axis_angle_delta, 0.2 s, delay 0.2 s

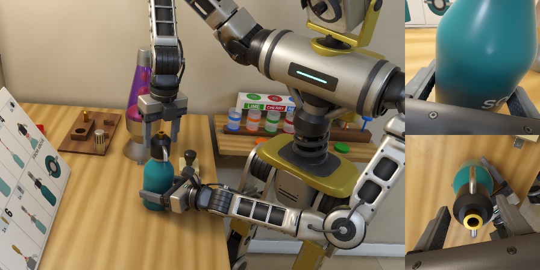R 313 -261 207, 1 0 -100, -95 30 -1, 64. L 315 -272 52, 18 -96 -23, -98 -18 -1, 82. Base. Camera 901 313 728, -68 -52 -52, -65 75 11

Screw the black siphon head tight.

right position: 0.0 0.0 2.0; rotation: -0.01 0.00 1.00 19.8
left position: 0.0 0.0 0.0; rotation: 0.07 1.00 -0.07 0.2; gripper: 7.0
base: 0.0 0.0 0.0
